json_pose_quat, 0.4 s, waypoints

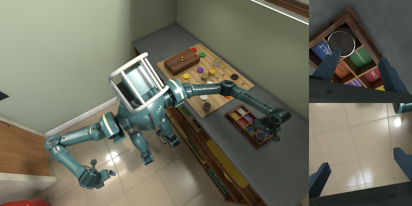R 230 -405 33, -1 -1 -100, 0 100 -1, 110. L 481 511 92, 2 0 -100, -74 -67 -1, 66. Base. Camera 452 -88 947, -48 19 -86, 50 86 -10
{"right": {"position": [0.230, -0.405, 0.033], "rotation": [0.004, 0.001, -1.000, 0.006], "gripper": 0.110}, "left": {"position": [0.481, 0.511, 0.092], "rotation": [0.004, -0.915, 0.404, -0.008], "gripper": 0.066}, "base": [0.000, 0.000, 0.000]}

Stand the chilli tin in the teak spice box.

{"left": {"position": [0.339, 0.425, 0.095], "rotation": [0.001, -0.876, 0.483, -0.003]}}
